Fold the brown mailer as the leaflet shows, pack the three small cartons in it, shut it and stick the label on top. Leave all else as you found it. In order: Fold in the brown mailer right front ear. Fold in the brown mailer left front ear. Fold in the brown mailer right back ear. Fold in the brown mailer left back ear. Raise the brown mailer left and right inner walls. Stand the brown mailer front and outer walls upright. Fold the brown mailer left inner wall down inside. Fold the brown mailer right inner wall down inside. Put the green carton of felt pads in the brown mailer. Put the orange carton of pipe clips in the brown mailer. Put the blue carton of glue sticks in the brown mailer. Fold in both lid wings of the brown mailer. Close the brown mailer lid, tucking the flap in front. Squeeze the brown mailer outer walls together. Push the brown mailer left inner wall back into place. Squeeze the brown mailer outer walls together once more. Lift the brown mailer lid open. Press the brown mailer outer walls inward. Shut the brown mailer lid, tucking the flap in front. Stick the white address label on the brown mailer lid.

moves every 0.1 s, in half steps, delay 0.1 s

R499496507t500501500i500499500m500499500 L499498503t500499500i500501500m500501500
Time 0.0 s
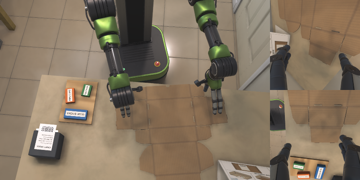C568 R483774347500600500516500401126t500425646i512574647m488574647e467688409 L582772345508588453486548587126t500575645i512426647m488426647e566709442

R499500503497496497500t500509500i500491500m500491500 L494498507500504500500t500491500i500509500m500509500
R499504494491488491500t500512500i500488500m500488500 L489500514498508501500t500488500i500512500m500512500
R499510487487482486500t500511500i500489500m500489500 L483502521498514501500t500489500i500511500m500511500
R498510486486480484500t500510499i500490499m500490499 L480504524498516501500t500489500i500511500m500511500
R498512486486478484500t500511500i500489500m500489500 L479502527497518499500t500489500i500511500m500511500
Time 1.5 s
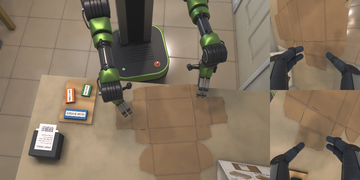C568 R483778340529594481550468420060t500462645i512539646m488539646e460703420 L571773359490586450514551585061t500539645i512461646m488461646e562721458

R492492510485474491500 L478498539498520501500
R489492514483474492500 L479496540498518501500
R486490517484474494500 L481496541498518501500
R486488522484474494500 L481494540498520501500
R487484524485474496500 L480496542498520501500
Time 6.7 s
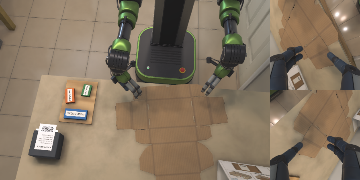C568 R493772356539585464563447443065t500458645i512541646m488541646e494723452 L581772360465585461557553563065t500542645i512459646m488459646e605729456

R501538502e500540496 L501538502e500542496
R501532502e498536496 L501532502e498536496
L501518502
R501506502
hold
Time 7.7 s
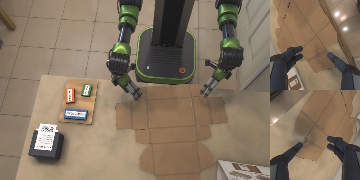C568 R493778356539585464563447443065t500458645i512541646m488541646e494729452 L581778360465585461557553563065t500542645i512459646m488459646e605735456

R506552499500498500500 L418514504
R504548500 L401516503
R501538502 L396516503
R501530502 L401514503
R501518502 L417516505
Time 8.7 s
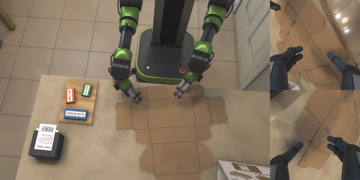C568 R494789356539585465563447443064t500459645i512541646m488541646e494729451 L552787361465585461557553563065t500542645i512459646m488459646e595733451

L499514503
Rt500497501 L501508502
hold
hold
hold
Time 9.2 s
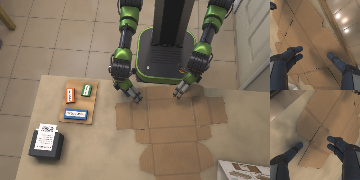C568 R494789356539585465563447444064t500459646i512541646m488541646e494729451 L552789361465585461557553563065t500541645i512459646m488459646e595733451

R501508502t500497500 L500506500t500502500
R501512502 L500510500
Rt500496500
Lt500503501
R503510501 Lt500504501
Rt500493501 Lt500505501
hold
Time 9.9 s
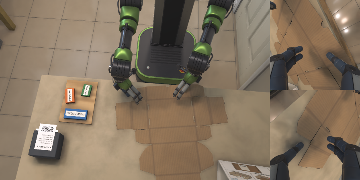C568 R493790356539585465564448443063t500460645i512541646m488541646e494728451 L552789361465585461557552563063t500540645i512459646m488459646e595733451

Rt500492501 Lt500506501
R502508504494502492500
R498502510483506481500t500492501 Lt500506501
R496498515474508472500 Lt500506501
R496496520468510468500t500491500 Lt500507501
R495494522466510465500
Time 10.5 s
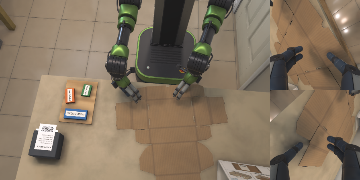C568 R493789357545578456557437447064t500459646i512541646m488541646e493731455 L552789361465586461557552563064t500541645i512459646m488459646e595733451

R497492523466510465500 Lt500507501
R497488521466510465500
R497488521466510465500 Lt500507501
R497494517472510471500
R503506512481506482500t500497500 Lt500507501
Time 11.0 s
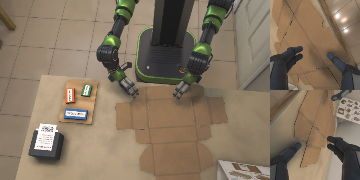C568 R492786360557550435534414463070t500453646i512541646m488541646e492737472 L552789361465586461557552564065t500541646i512459646m488459646e595733451

R510512507t500499500
R514514502t500499500
R516510501t500498500 Lt500508500
R516508501t500497501
R514504502
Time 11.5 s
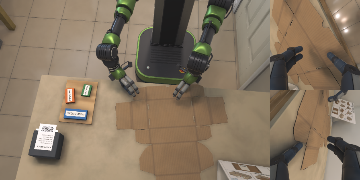C568 R494787361558546433531411466065t500458645i512541646m488541646e493737474 L551789361465585461557552563065t500542646i512459646m488459646e595732450

R512498503
R512490503
R512484503t500496500
R512478503
R514472502t500501499
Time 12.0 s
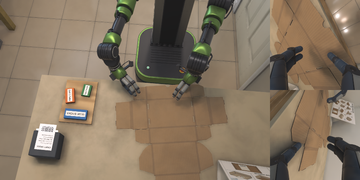C568 R494785361558546433531411466071t500452646i512541646m488541646e493738475 L551789361466586462558552563066t500543645i512459646m488459646e595732450

R519466502t500503500
R524464504t500505500
R530464504500500496500t500506500
R539466504t500507500 Lt500506501
R546472503t500506500
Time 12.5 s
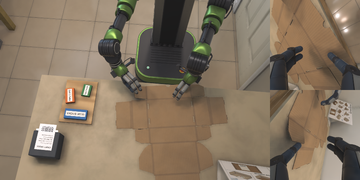C568 R496778361557546432532411466068t500455645i512541646m488541646e494738476 L551789361466586461558552563067t500543645i512459646m488459646e595732450

R552478503t500504500
R547486501t500500501
R533496500 Lt500506500
Rt500495501
Rt500497500
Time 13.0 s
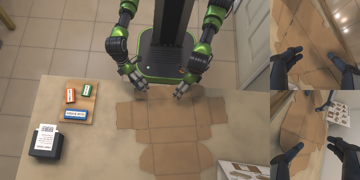C568 R505774361558546433530411466063t500461646i512541646m488541646e496738477 L552789361466586461558552563066t500542646i512459646m488459646e595732450

hold
Lt500506501
Rt500499500
hold
hold
R499500498
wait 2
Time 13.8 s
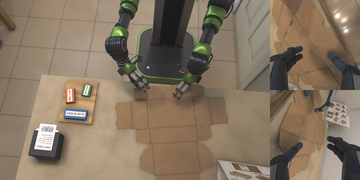C568 R505774361558545433530411466065t500458646i512541646m488541646e496738477 L552789361466586461558552563066t500542646i512459646m488459646e595732450

hold
R483502501
R465504500
R447508500
R440512499
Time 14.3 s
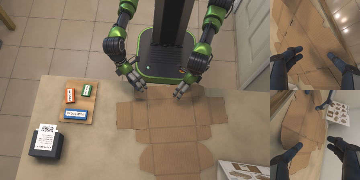C568 R501774361558545432530411466065t500458646i512541646m488541646e495738477 L552789361466586461558552563066t500542646i512459646m488459646e595732450

R449522499
R467532500
R485536500 Lt500505500
R494534501
R505526502
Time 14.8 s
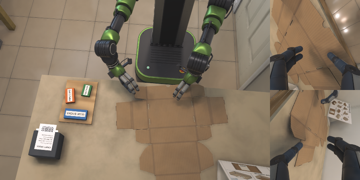C568 R493781361559545433529411466065t500458646i512541646m488541646e492737475 L552789361466586461558552563066t500542645i512459646m488459646e595732450

R514520502
R521510502 Lt500505501
R520500500
R518486501
R519478502
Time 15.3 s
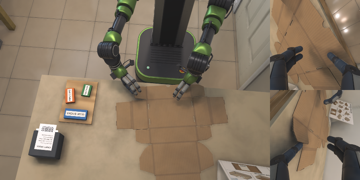C568 R496783361558545432530411466065t500458646i512541646m488541646e493738475 L552789361466586461558552563066t500542645i512459646m488459646e595732451

R523470503
R529470502
R537470503
R541474503
R532482503
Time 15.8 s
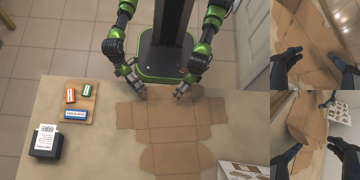C568 R502776362558545432530411466066t500458646i512541646m488541646e495738477 L552789361466586461558552563066t500542645i512459646m488459646e595732451

R518490501
hold
Rt500501500 Lt500506501
hold
hold
R519494502
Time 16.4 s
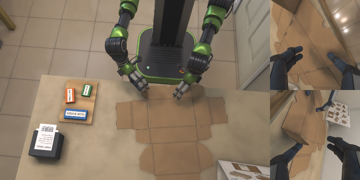C568 R504775362558545433530411466066t500458646i512541646m488541646e495738477 L552789361466586461558552563066t500542646i512459646m488459646e595732450

R538490502
R550490504
R554496504
R557506505
R559516504
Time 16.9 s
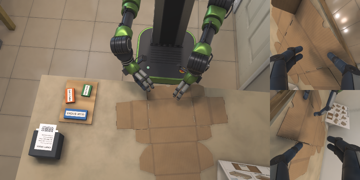C568 R512774362558545432530411466065t500458646i512541646m488541646e497739479 L552789361466586461558552563066t500542646i512459646m488459646e595732450

R557526505
R554536504
R546546503
R537550503
R523540503t500499500
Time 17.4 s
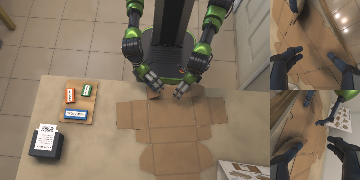C568 R522780362558545432530411466065t500459646i512541646m488541646e499739480 L552789361466586461558552563066t500542646i512459646m488459646e595732450

hold
hold
R503502501503500501500
R510492498511498510500
R517482494523494521500t500497500 L501508502497500503500
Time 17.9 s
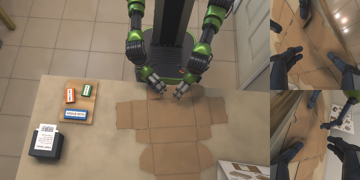C568 R525784363558545433530411466063t500460645i512541646m488541646e499739480 L552789361466586461558552563066t500542646i512459646m488459646e595732450

R524474489528492529500 L506492504494498507500
R523470487532490532500t500497500 L516476506489496509500
R525468488532490532500t500498500 L540464510481494515500t500505500
R525470493532490532500 L564460515474494521500t500500499
R522480495533490533500 L583468519468492526500t500496499
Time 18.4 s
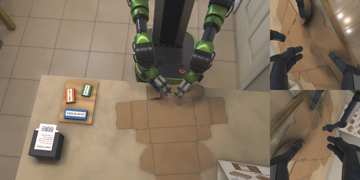C568 R529781361551567446547426452067t500457645i512541646m488541646e502736469 L554786361463582457554557562071t500547646i512459646m488459646e597735455

R513496494532490532500t500501500 L592480520466492526500
R499520494523492522500 L596488518464490527500t500497500
R486540498t500501500 L594492519464490527500t500498500
R480550500 L587500518467490524500
R481546502501500502500 L575508516471492522500
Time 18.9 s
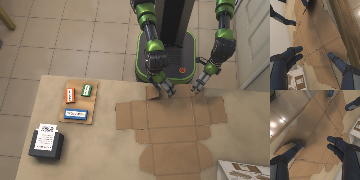C568 R531782360540584464562446444065t500458645i512541646m488541646e506731456 L572781364452561437538579549067t500543645i512459646m488459646e608740475

R489538500 L556518512479494516500
R496530502 L539526509485496511500
R500526500t500497501 L520532504
Rt500494501 L504532500
R503520497499500498500t500491502 L492522497
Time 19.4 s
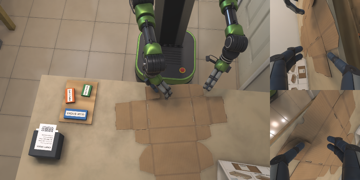C568 R528788360539585464563448443059t500464644i512541646m488541646e505730455 L584784366448546428526589537066t500542645i512459646m488459646e609740486

Rt500489502 L488512497
Rt500488502 L486506498
Rt500486503 L486502498
Rt500485503 L488496499
Rt500484502 L492490497t500502500
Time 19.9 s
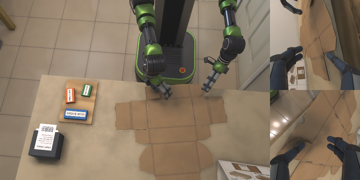C568 R528788360538586466563449442059t500464644i512541646m488541646e506730454 L581787366449545427526589537064t500541645i512459646m488459646e609740485

Rt500483502 L495484498t500502500
Rt500482501 L495478498
Rt500482501 L493474499
Rt500481501 L490470498
Rt500481501 L483468497
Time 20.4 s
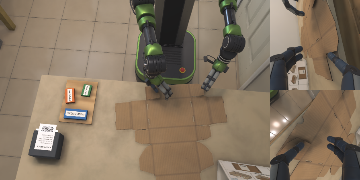C568 R528787360538586466563449442061t500462645i512541646m488541646e506730454 L581784366449545427526589537067t500543645i512459646m488459646e610740486

Rt500480501 L479466497
L476470496t500498500
Rt500479500 L479476497
L501492497t500498501
Rt500479500 L525510497
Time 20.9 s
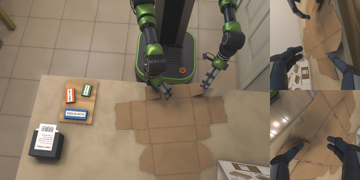C568 R529787360538586466563449442063t500460646i512541646m488541646e506730454 L578777366449546427527589537066t500542645i512459646m488459646e610740485

Rt500478500 L539538498
L535558500
Rt500477499 L517554499t500501499
L497536499
Rt500477499 L486514498
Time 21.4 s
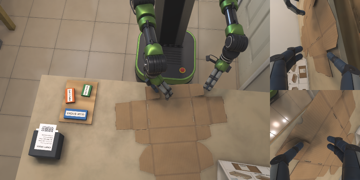C568 R529787360538586465563449442063t500460646i512541646m488541646e506730454 L584784366448545427526589537065t500542646i512459646m488459646e609740486

Rt500477499 L482500499
Rt500476498 L484486499
L486474498
L483470497
Rt500476498 L481468498
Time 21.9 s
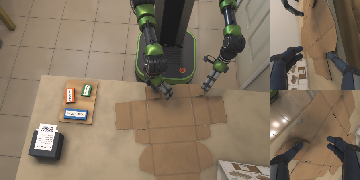C568 R529787360538586465563448442064t500459645i512541646m488541646e506730453 L581784366449545427526589537066t500542645i512459646m488459646e609740486

Rt500476499 L472468497
Rt500476499 L465470496
L456472496t500499501
L454476495
L461486496
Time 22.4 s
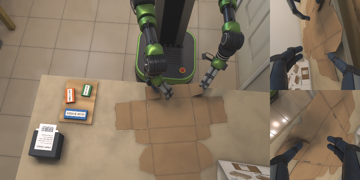C568 R529787359538586465563448442065t500458645i512541646m488541646e506730453 L576776366449546427527589537065t500541645i512459646m488459646e609740485

hold
Rt500476499 Lt500504501
L491504495t500504501
Lt500503500
hold
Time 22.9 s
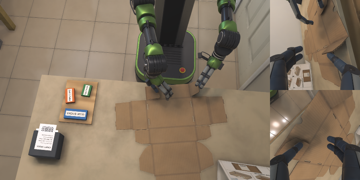C568 R529787359538586465563448442065t500459645i512541646m488541646e506730453 L572775365449546427526589537066t500542646i512459646m488459646e609740484

hold
Rt500475498
L496504495t500499500
hold
hold
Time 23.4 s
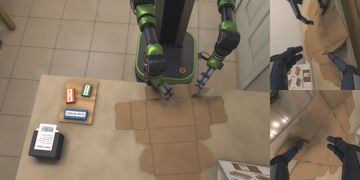C568 R529787359538586465563448442065t500458645i512541646m488541646e506730453 L572775365448545427526589537068t500544646i512459646m488459646e609740484

Lt500498499
hold
Rt500474498
L497500497t500498500
L492500497
L471494498500498500500
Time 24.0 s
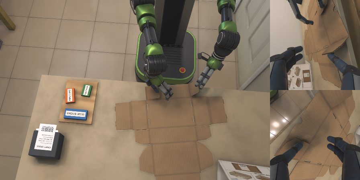C568 R529787359538586465563448442065t500458645i512541646m488541646e506730453 L572775365448545427526589537066t500543645i512459646m488459646e609740484

L451492498
L441492496
L441500496500498500500
L440508494t500500501
L438518495
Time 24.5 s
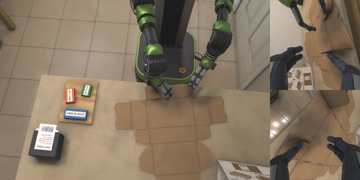C568 R529787359538586465563448442065t500458645i512541646m488541646e506730453 L563774364450545426526589537065t500541645i512459646m488459646e609740482

L441528496
L446538496
L454548495
L463552497t500501500
L477540497
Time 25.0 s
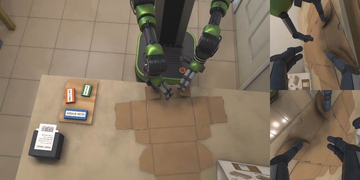C568 R529787359538586465563448442065t500458645i512541646m488541646e506730453 L552781364450545426526589537065t500541646i512459646m488459646e607740478

hold
hold
L497500499t500502499
L499480498
R495522504t500473498 L504456498t500503499
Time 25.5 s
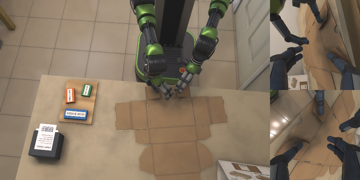C568 R529787359538586465563448442065t500458645i512541646m488541646e506730453 L550784364450545426526589537065t500541645i512459646m488459646e606740477

R493504503 L510428498502502499500
R490478502497498497500 L515414493503506497500t500502500
R486444502t500476497 L516420477506516493500t500500501
R484416499496494495500t500486497 L514440467509528487500
R482406484494484492500t500500499 L512462459513534485500
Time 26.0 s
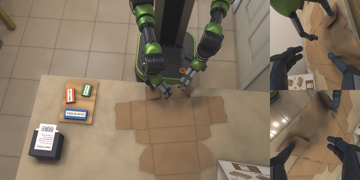C568 R527780359539585465563447443090t500434644i512541646m488541646e505730454 L552769360446549432532587538067t500543646i512459646m488459646e605740473

R480422470492472488500t500518502 L511480456514538483500t500499500
R480450456491464484500t500522502 L510496454514538483500
R479474450489460481500t500519501 L508508455514538483500
R481500454489460481500 L506522460514538483500
R479520459489460481500 L506534464514538483500
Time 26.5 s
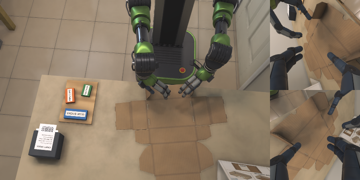C568 R524769351554579471568438460068t500455645i512541646m488541646e502727448 L554768352437561452550579535066t500542646i512459646m488459646e602736458

R481542469490464483500t500502500 L504548474512536483500
R486554480492470486500 L502554481511532486500
R491542491494482492500 L502540490
R497522497 L503520497505510496500
L503506501
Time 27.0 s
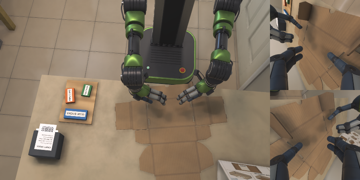C568 R521777346568571480568429479066t500458645i512541646m488541646e498722440 L554778347435570472564571528066t500542646i512459646m488459646e600730443

R502500504498500501500
hold
hold
hold
hold
R499500503 L502498504
